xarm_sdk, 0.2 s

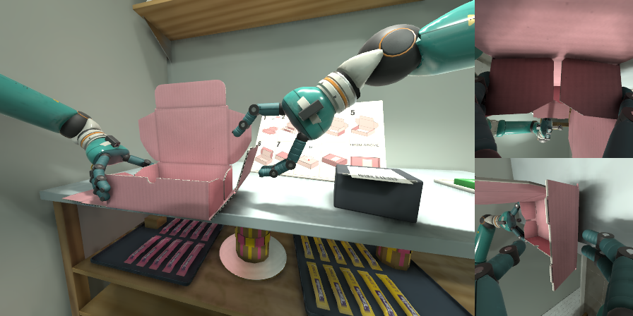R 492 67 919, 13 81 -58, 1 -58 -81, 75, tips 0 -47 146, 12 45 147, -12 46 146. L 493 346 836, 1 -81 -59, 100 1 0, 126, tips 0 88 136, 12 -82 141, -12 -87 137. Base. Head 14 8. Camera 182 23 947, 96 24 -14, 24 -97 0
right.set_servo_cartesian([492.3, 67.0, 918.6, -125.5, -4.5, -5.7])
right.set_gripper_position(508)
right.move_thumb(0.0, -47.0, 145.5)
right.move_index(11.5, 45.4, 146.7)
right.move_middle(-11.5, 45.6, 146.4)
left.set_servo_cartesian([492.9, 345.7, 836.1, 179.7, 53.8, 90.5])
left.set_gripper_position(850)
left.move_thumb(0.0, 88.4, 136.5)
left.move_index(11.5, -81.9, 140.6)
left.move_middle(-11.5, -87.3, 137.3)
base.move(0.0, 0.0, 0.0)
head.move(14.0, 8.0)

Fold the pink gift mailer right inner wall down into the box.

right.set_servo_cartesian([493.4, 67.0, 917.9, -125.8, -4.7, -5.5])
right.set_gripper_position(512)
right.move_thumb(0.0, -47.3, 145.5)
right.move_middle(-11.5, 45.9, 146.4)
left.set_servo_cartesian([493.1, 346.2, 833.9, 180.0, 53.7, 90.7])
left.move_thumb(0.0, 83.0, 139.6)
left.move_index(11.5, -73.5, 144.1)
left.move_middle(-11.5, -85.1, 138.5)
base.move(0.0, -0.1, 0.0)
